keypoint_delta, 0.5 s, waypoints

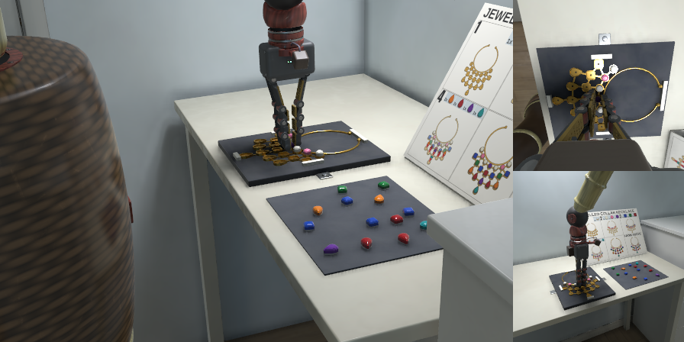R 39 429 1160, 0 100 0, 96 0 29, 11. Camera 1246, -2 39 92, 100 6 0

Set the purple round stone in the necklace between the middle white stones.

R500502500490500497510500503
